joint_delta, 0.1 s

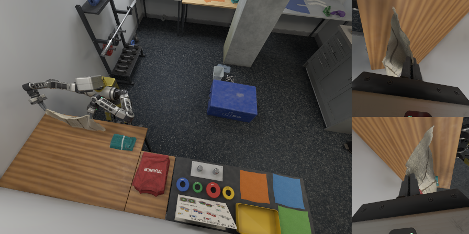R joints 142 93 -97 109 -65 98 -57, 348 -383 1189, 47 37 -80, -88 19 -42, 3. L joints 101 33 -53 126 -87 98 10, 350 46 1189, 46 -37 -80, 89 19 42, 3. Torso joints 402. Base. Camera 859 855 2361, -48 -6 -87, -17 98 2

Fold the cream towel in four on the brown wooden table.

R500500500500500500501497 L500500500501499500501498 B500500500
